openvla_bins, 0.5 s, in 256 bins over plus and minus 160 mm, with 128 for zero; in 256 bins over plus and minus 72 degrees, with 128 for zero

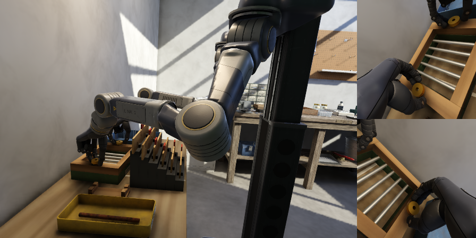R -262 98 858, -6 98 21, -99 -4 -11, 33, tips 14 23 125, 24 71 125, 6 70 125, -10 41 61, -22 39 55. L -281 139 662, -6 98 21, 77 18 -61, 33, tips 15 -23 125, 24 -70 125, 7 -71 126, -10 -41 62, -21 -39 57. Base. Camera 369, 7 -98 -21

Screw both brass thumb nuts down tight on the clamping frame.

128 128 127 134 34 108 86 128 128 128 128 128 128 128 128 128 128 128 130 128 128 130 128 127 129 134 33 108 87 128 128 128 128 128 128 128 128 128 128 128 130 128 128 129 128 128 128
